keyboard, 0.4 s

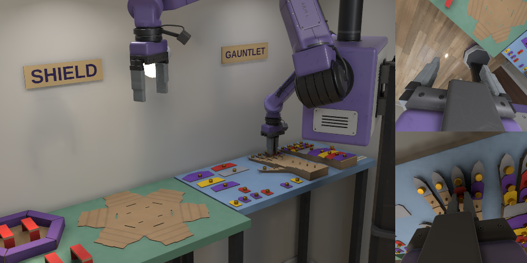R 314 652 1895, 0 100 0, 84 0 55, 14. L -116 220 1091, 0 100 0, 44 0 90, 94. Base. Camera 687, 0 28 96, 100 2 0

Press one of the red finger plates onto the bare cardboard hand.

R> f11 x4
